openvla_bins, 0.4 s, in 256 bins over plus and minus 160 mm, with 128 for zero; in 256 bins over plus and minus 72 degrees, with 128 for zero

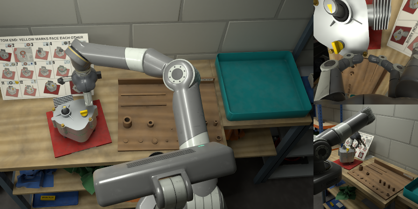R -287 -32 1518, -5 55 83, -21 -82 53, 12, tips 0 -19 157, 30 125 156, 0 17 160, -30 124 157. Base. Camera 1441, 4 -54 -84

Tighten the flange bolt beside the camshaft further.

126 132 132 131 110 99 21 128 128 128 128 128 128 128 128 128 128 128 128 128 128 128
